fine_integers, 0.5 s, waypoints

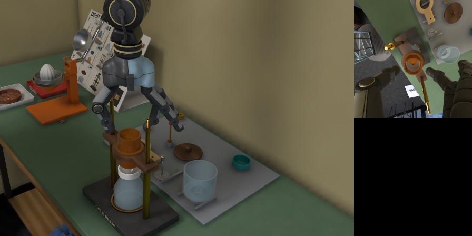R 554 -1 268, 0 0 -100, 100 -6 0, 65, tips 0 -46 176, 30 113 166, 0 43 178, -30 114 165. Base. Camera 448 -808 771, 23 83 -51, 97 -23 6
55393,-103,26753,-22861,-21542,-103,6539,0,-4552,17560,3034,11341,16583,0,4316,17798,-3035,11432,16538,0,0,0

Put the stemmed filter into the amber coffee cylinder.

55563,73,28508,-22845,-21535,-65,5138,0,-3659,17559,3034,12442,15672,0,3430,17797,-3034,12498,15686,8,0,-1
